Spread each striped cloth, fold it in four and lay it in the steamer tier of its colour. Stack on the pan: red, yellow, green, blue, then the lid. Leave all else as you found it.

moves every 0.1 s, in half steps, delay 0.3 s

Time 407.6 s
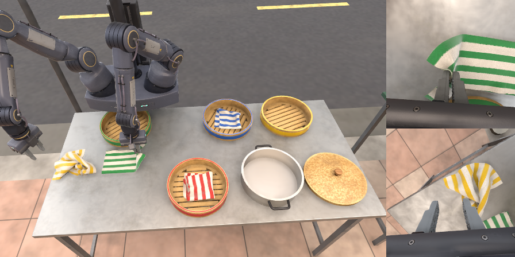C549 R334720402500600501538499593039e330608460 L429747423501600500401501489005e436616452

L475498501502500491500
L473498500502502491500
L473500500501502489500
L473500500501502489500
L473498500501502489500
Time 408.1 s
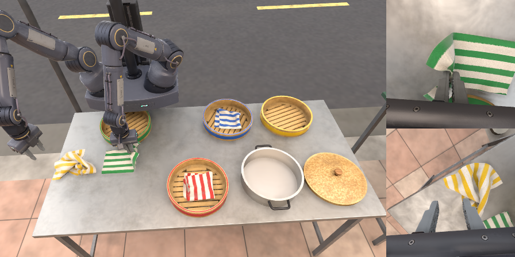C549 R334720402500600501538499593039e330608460 L421746423509600501401509491005e426619458

L475498501499502490500
L475500501500502492500
L475504499502500491500
L475510499502500491500
L475516501500502492500
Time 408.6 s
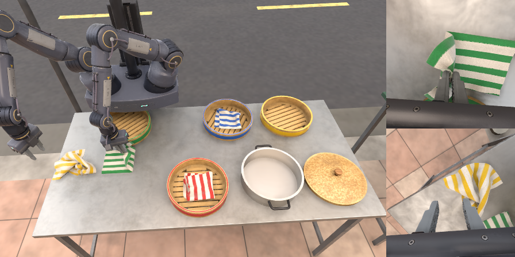C549 R334720402500600501538499593039e330608460 L414746422519598502402519492005e416623463

L475518501500502492500
L477520500502502491500
L477522500502502491500
L479522500500500492500
L479522500500500494500
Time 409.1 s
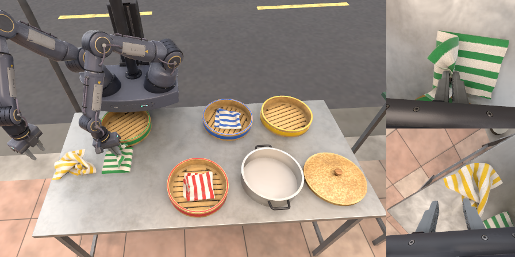C549 R334720402500600501538499593039e330608460 L407751422528596503404528494004e408632465

L482520501
L484518501499500498500
L484518501
L482520501
L486520502499500498500
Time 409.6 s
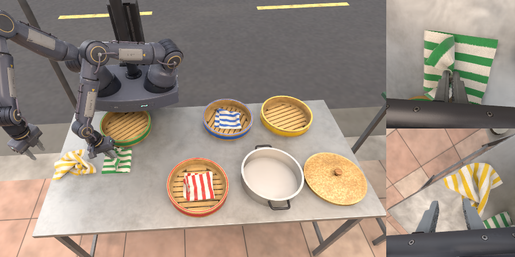C549 R334720402500600501538499593039e330608460 L401757421533594503406533494004e403641465

L492514500
L496506501
hold
hold
hold
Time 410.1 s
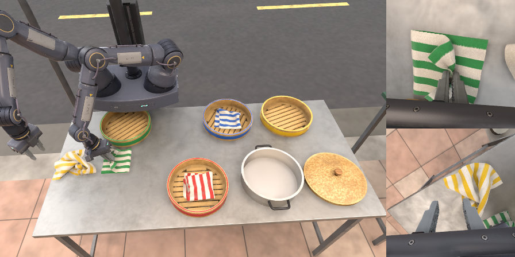C549 R334720402500600501538499593039e330608460 L397761421534594503406535494004e401646465

L496498501500502500509
L489498499501502502514
L484500501
L480500502
L473500500
L468500499500500500497
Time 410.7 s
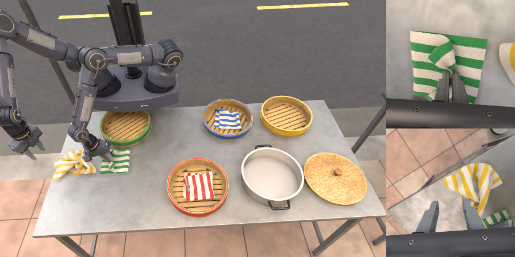C549 R334720402500600501538499593039e330608460 L395761421534594503406534495017e400647465

L466500499
L468498499
L479488500500500500505
L492478502500500500508
L498468501
